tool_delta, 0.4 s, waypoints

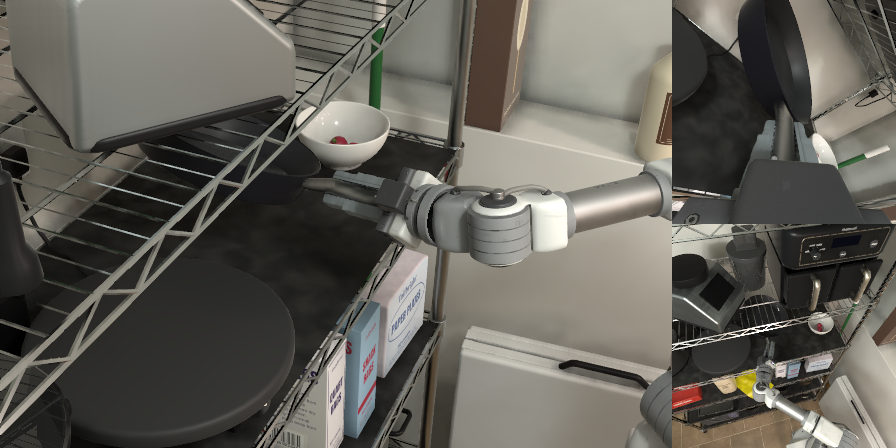R 16 634 1015, -68 24 69, 40 -67 63, 21. Camera 801, 1 56 83, 100 -2 0

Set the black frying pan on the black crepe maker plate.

R556407437512519447480
